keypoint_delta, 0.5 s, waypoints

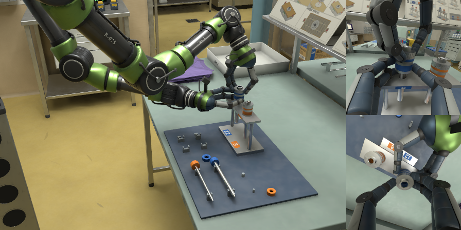R 219 536 1106, 0 100 1, -77 -1 64, 28, tips 0 -22 145, 12 22 146, -12 24 147. L 212 573 1109, 99 1 14, 14 0 -99, 24, tips 0 24 145, 12 -22 146, -12 -12 146. Base. Camera 735, -1 50 87, 100 2 0

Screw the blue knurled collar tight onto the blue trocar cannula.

R500500500489500507515500492t500521491i500482494m500481493 L500501499497497516501497488t500481494i500519493m500517492 B500501500
